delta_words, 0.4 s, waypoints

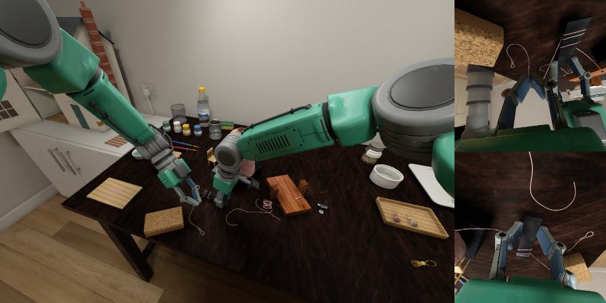R -14 488 387, -13 99 7, -51 -1 -86, 27. L -94 450 350, 55 76 -34, 52 0 85, 0. Base. Camera 514, 0 60 80, 100 0 0

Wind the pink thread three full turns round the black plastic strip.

R down 13 near 1 tipaway 0 close 9 L left 1 down 1 tipaway 0 B500500500
